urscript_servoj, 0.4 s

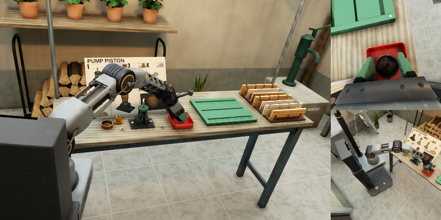R joints 37 61 62 -49 33 -106, 562 -480 58, 16 -63 -76, -97 -25 0, 56. Torso joints 467. Base. Camera -586 -261 778, 85 -10 -52, -4 -99 12
servoj([0.6540, 1.0636, 1.0791, -0.8476, 0.5689, -1.8478])
rq_move(104)
set_torso([0.467])
set_base([0.000, 0.000, 0.0000])

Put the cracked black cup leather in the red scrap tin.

servoj([0.6551, 1.1141, 1.0644, -0.8901, 0.5464, -1.7977])
rq_move(63)
set_base([0.000, 0.000, -0.0001])
